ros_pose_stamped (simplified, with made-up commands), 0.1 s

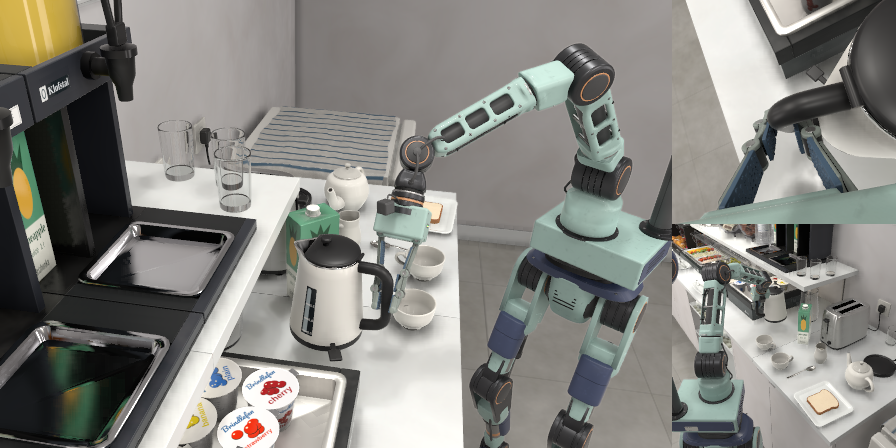R 683 -111 187, 51 24 -83, 40 -91 -1, 20. Camera 1410 434 873, -63 -59 -50, -70 72 3
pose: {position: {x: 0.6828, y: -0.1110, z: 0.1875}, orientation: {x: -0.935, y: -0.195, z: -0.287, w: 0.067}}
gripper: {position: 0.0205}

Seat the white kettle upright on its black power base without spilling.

pose: {position: {x: 0.6349, y: -0.1015, z: 0.2155}, orientation: {x: -0.938, y: -0.182, z: -0.286, w: 0.067}}
gripper: {position: 0.0000}
